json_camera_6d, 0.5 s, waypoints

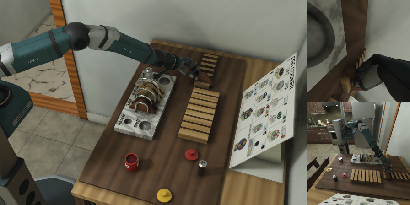R 196 -119 1491, 73 64 25, 35 -66 66, 10, tips 15 34 124, 21 59 126, 4 59 126. Base. Camera 1066, 0 -68 -73
{"arm": {"position": [0.196, -0.119, 1.491], "rotation": [-0.583, 0.394, 0.710, 0.355, -0.663, 0.659], "gripper": 0.010, "thumb": [0.015, 0.034, 0.124], "index": [0.021, 0.059, 0.126], "middle": [0.004, 0.059, 0.126]}, "base": [0.000, 0.000, 0.000]}

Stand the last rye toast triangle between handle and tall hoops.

{"arm": {"position": [0.152, -0.211, 1.365], "rotation": [-0.581, 0.402, 0.708, 0.354, -0.659, 0.664], "gripper": 0.000, "thumb": [0.016, 0.039, 0.123], "index": [0.021, 0.056, 0.125], "middle": [0.004, 0.058, 0.125]}, "base": [0.000, 0.000, 0.000]}
